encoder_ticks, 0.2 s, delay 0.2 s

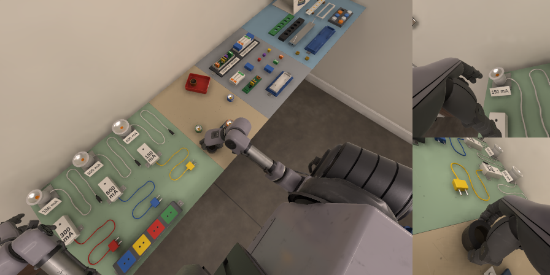R joints -19 12 122 32 -72 -35, 345 -244 21, 0 0 -100, 77 64 0, 51, tips 15 13 125, 23 80 125, 5 79 125, -11 40 66, -27 38 60. L joints 17 18 96 2 -69 31, 589 419 157, 19 -3 -98, -88 -46 -15, 96, tips 15 12 123, 26 -105 124, 5 -106 125, -16 -106 122, -40 -102 103. Torso joints 506. Base. Camera 198 -41 793, 24 -27 -93, -74 -67 0
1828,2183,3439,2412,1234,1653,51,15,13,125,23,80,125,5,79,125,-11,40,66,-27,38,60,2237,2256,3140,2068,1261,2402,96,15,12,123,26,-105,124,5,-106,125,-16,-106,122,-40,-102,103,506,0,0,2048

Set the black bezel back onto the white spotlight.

1828,2183,3439,2412,1234,1653,33,21,66,103,21,49,117,5,51,115,-11,40,60,-27,38,55,2236,2256,3140,2068,1261,2402,96,15,12,123,26,-105,124,5,-106,125,-16,-106,122,-40,-102,103,506,0,0,2048
